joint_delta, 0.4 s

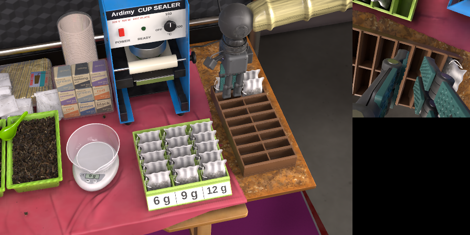R joints 131 62 49 109 105 81 -3, 674 -407 133, 2 0 -100, 67 -74 1, 20. Torso joints 423. Base. Camera 235 641 1274, 34 -58 -74, -88 -48 -2

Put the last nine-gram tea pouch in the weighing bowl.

R535580474491468544423500 B500500500
